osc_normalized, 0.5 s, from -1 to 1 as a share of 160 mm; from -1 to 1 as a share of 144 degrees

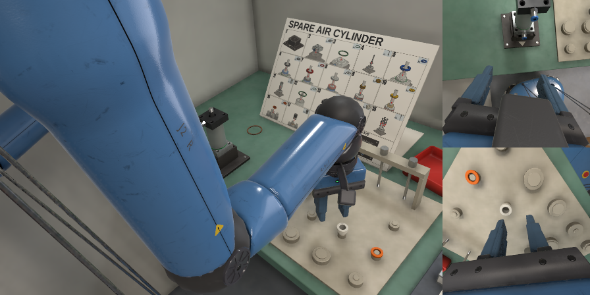R 440 -214 866, -1 1 -100, -74 67 1, 36. L 354 205 954, 46 -20 -86, -39 -92 0, 80. Base. Camera -8 -416 1431, 53 58 -61, 64 -75 -15

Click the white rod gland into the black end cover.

[-0.020, -0.133, -0.042, 0.000, -0.003, -0.010, 0.24, 0.000, 0.000, 0.000, 0.000, 0.000, 0.000, -0.70, 0.000, 0.000, 0.000]
